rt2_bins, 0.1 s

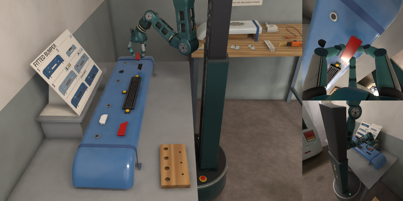R 313 -102 189, 7 -3 -100, -99 -8 -6, 34, tips 0 -30 153, 19 11 150, -20 12 151. Base. Camera 72 1341 845, 11 -82 -56, -99 -9 -6

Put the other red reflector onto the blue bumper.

0 128 129 127 127 130 126 223 128 128 128 128 128 128 128 128 128 128 128 128
